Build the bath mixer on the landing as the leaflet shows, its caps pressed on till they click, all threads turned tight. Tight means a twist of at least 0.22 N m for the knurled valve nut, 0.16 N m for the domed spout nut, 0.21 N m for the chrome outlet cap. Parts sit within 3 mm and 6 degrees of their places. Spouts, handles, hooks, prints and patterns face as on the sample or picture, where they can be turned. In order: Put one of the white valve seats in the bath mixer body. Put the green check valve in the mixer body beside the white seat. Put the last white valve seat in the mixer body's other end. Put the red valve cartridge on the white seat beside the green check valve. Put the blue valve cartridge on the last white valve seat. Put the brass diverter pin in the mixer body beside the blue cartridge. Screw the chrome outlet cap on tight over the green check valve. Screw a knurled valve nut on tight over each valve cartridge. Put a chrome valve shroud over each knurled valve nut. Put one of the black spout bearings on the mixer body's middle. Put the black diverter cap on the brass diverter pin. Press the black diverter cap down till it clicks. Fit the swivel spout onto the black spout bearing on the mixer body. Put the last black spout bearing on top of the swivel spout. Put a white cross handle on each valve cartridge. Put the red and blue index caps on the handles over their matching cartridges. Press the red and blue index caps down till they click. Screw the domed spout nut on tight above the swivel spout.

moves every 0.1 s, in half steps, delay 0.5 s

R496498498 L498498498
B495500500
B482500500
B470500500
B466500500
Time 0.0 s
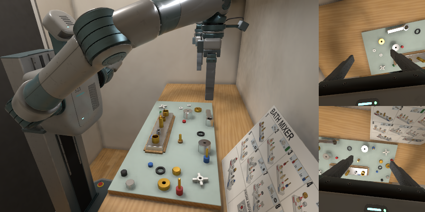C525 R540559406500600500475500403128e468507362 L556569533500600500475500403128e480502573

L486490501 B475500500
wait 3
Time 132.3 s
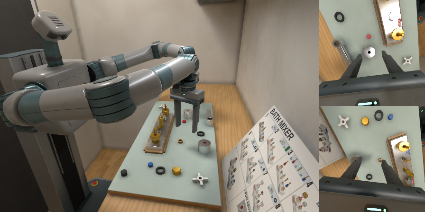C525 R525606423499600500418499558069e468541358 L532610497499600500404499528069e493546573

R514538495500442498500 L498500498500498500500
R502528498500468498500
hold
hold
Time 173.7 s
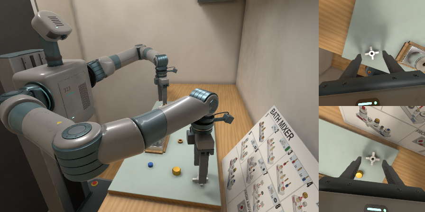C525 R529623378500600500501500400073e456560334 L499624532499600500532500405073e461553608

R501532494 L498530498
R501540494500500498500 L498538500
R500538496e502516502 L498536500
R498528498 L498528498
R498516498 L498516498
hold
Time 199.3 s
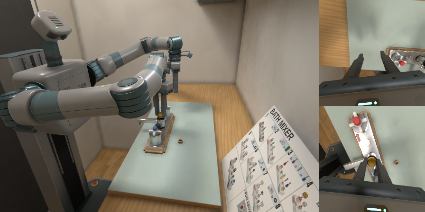C525 R496609462500600500572499431031e477550380 L519599523500600500501500400060e474541595

R498504500502654498500e496478500
R498504500502654498500
R498504500502654498500
R498504502502654500500
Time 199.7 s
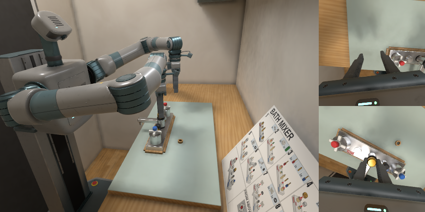C525 R496609462500600500503500400031e477547379 L519599523500600500501500400060e474541595

R498504502502656500500
R498504502502656498500e494472505
R498504502502656498500
R498504502502654498500
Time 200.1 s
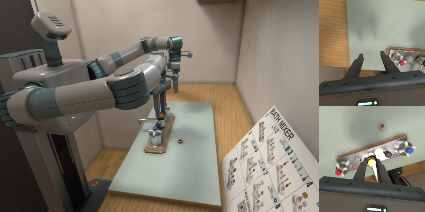C525 R496609462500600499437500422031e476543379 L519599523500600500501500400060e474541595

R498504502502654498500
R498504502500654498500
R500504502500654498500e491464509
R500504502500654498500
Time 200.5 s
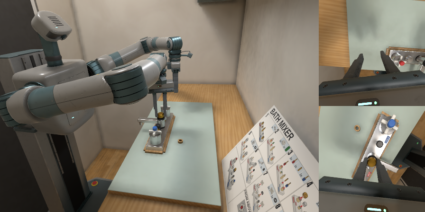C525 R496609461500600500400500491031e475539380 L519599523500600500501500400060e474541595

R500504502500654498500
R500504502500654498500
R500504500500654498500
R500504500500654498500
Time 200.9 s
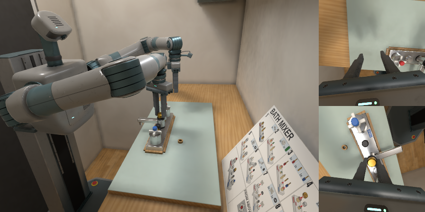C525 R496609462500600500432500573031e474534380 L519599523500600500501500400060e474541595

R500504500500654498500e486454519
R500504500500654498500
R500504500500656498500
R500504500500648498500
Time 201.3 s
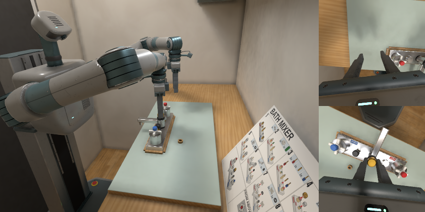C525 R496609462500600500495500600031e472528381 L519599523500600500501500400060e474541595

R500504500500610500500
R500504500500566500500
hold
hold
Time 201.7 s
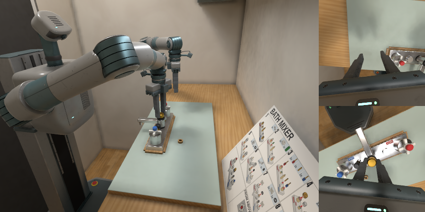C525 R496609462500600500575500566031e470521383 L519599523500600500501500400060e474541595

hold
hold
R498504500500502500510
R498504500500500500509
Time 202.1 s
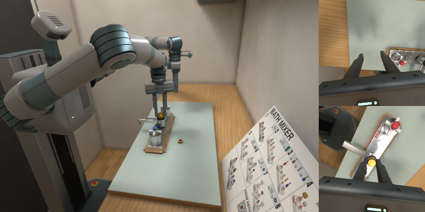C525 R496609462500600500599500516031e468515386 L519599523500600500501500400060e474541595

hold
hold
R496496498500492498500
R496496498500456498500
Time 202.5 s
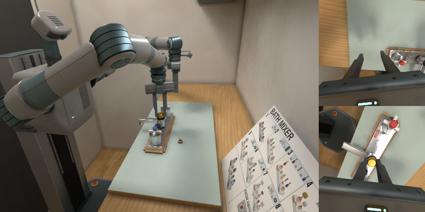C525 R496609462500600500599500513031e467515386 L519599523500600500501500400060e474541595

R498498498500412500500
R498500498500376500500
R500500498500356500500
R498498498500350500500
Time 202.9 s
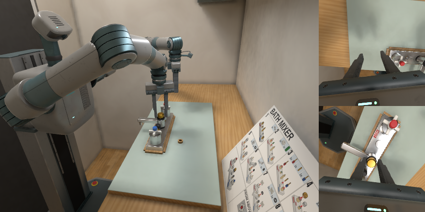C525 R497610462500600500599500513040e468515387 L520600523500600500501500400060e474541595

R498498498500346500500
R498498498500346500500
R498498498500346500500
R498500498500346500500e511538493
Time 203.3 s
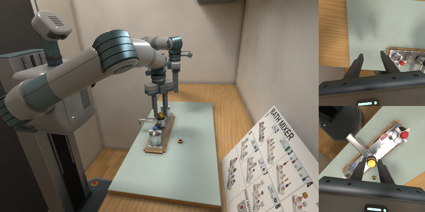C525 R496610462500600500584500554040e469518385 L519599523500600500501500400060e474540595

R498498498500346500500
R498498498500346500500
R498498498500346500500
R498500498500346500500
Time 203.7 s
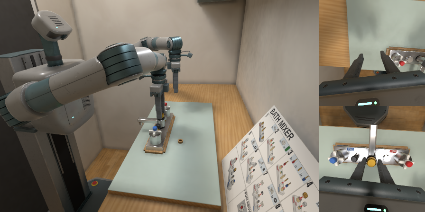C525 R496610462500600500520500598040e472526382 L519599523500600500501500400060e474541595

R498498498500346500500
R498498498500346500500
R496498498500346500500
R496498498500346500500
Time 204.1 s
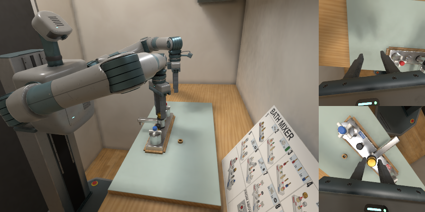C525 R496610462500600500442500582040e473531381 L519599523500600500501500400060e474541595

R498500498500346500500
R498498498500346500500e506526501
R498500498500346500500
R498498500500346500500
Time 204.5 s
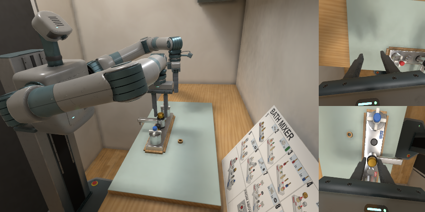C525 R496610462500600500403500525040e475537380 L519599523500600500501500400060e474541595

R496500500500344500500
R498498500500344500500
R498498498500352498500
R498498498500390500500
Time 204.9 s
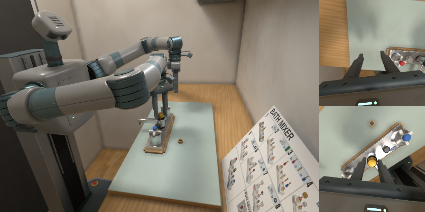C525 R496610462500600500421500438040e476543379 L519599523500600500501500400060e474541595

R498500498
hold
hold
hold
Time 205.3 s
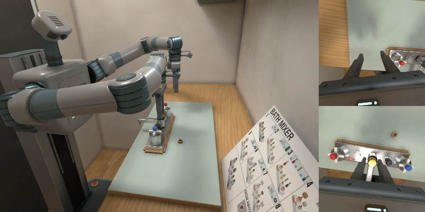C525 R496610462500600500491500400040e477546379 L519599523500600500501500400060e474541595

R498498498500500498483
hold
hold
hold
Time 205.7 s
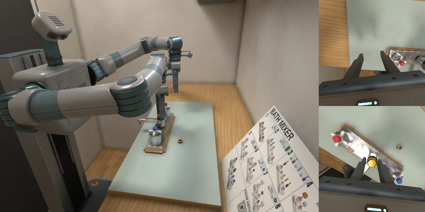C525 R496610462500600500528500404040e477549379 L519599523500600500501500400060e474541595

R496498500500506500500
R496498500500542500500
R496498500500584500500
R496498500500620500500e496476500
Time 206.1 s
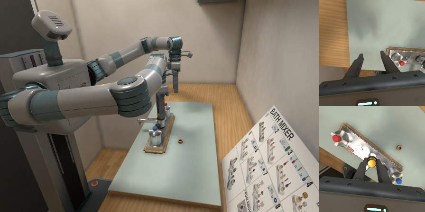C525 R497610462500600500529500404031e477549379 L519599523500600500501500400060e474541595

R496498500500638500500
R496498500500644500500
R496498500500646500500
R496498500500648500500
R496498502500648500500
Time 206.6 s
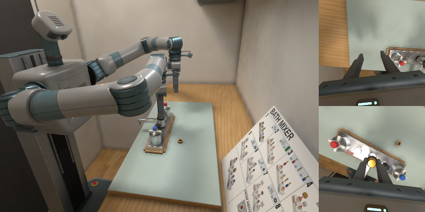C525 R497610462500600500513500401031e477548379 L519599523500600500501500400060e474541595

R496498502500648500500
R496498502500648500500
R498498502502648500500
R498498502502650498500
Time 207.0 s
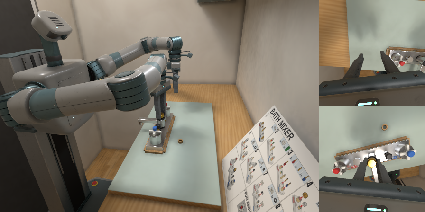C525 R497610461500600500444500417031e476544379 L519599523500600500501500400060e474541595

R498496502502650498500e493466507
R498496502502648498500
R500496502502648498500
R500496502500648498500
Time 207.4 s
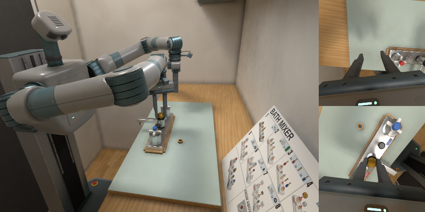C525 R496610461500600499401500489031e475540379 L519599523500600500501500400060e474541595

R500496502500648498500
R500496502500650498500
R500496502500650498500
R500496502500648498500e487456515
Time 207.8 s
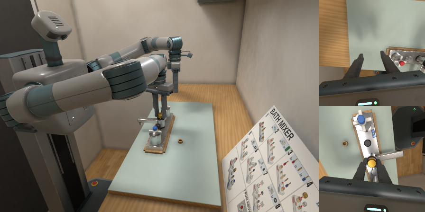C525 R496610461500600500421500562031e474536380 L519599523500600500501500400060e474541595

R500496500500648498500
R500496500500648498500
R500496500500648498500
R500496500500648498500
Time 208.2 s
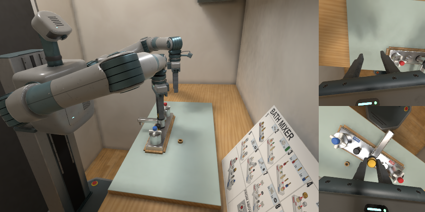C525 R496610462500600500487500599031e473531381 L519599523500600500501500400060e474541595

R500496500500648498500
R500496498500642498500
R500496498500606500500
hold
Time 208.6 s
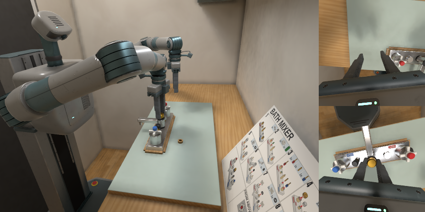C525 R496610462500600500560500580031e471524382 L519599523500600500501500400060e474541595

hold
hold
hold
hold
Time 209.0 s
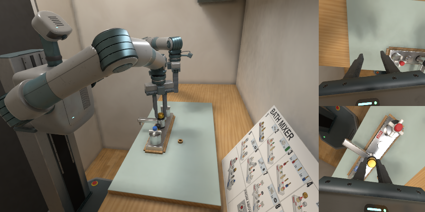C525 R496610462500600500599500517031e469518385 L519599523500600500501500400060e474541595

R498496498500500500510
R498496498500500500509
hold
hold
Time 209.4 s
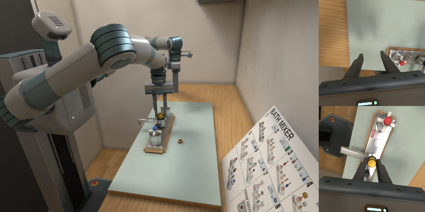C525 R496610462500600500600500498031e467515386 L519599523500600500501500400060e474541595

R498498498500492500500
R498498498500454498500
R498498498500410498500
R498498498500374500500
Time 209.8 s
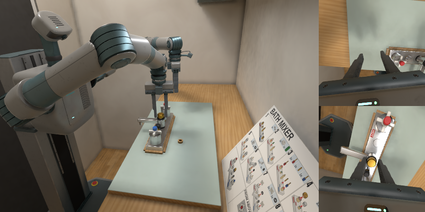C525 R496610462500600500600500498040e467515386 L519599523500600500501500400060e474541595

R498500498498358500500
R498500498500350500500
R498498500500348500500
R498498498500346500500e515544488
R498498498500346500500
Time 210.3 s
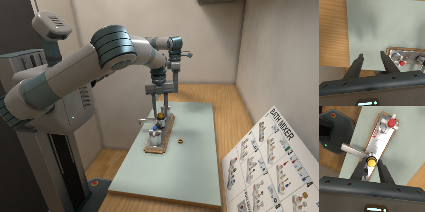C525 R496610462500600500599500515040e468516385 L519599523500600500501500400060e474541595

R498498498500346500500
R498498500500346500500
R498498498500346500500
R498498498500346500500
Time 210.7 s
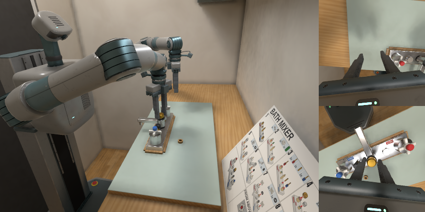C525 R496610462500600500561500579040e471524383 L519599523500600500501500400060e474541595

R498500498500346500500
R496498498500346500500
R496498498500346500500e508532497
R498498498500346500500
